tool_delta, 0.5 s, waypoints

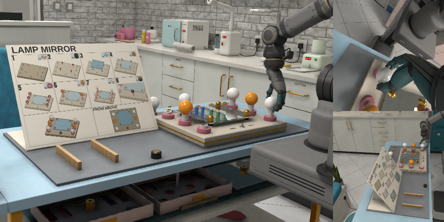R 360 292 1347, -12 89 44, 23 46 -86, 48, tips 13 9 105, 20 69 106, 5 70 106. Base. Camera 1234, 1 24 97, 100 -4 0

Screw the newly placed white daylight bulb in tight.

R501499500500487474501t500499500i500500500m500500500 B500500500
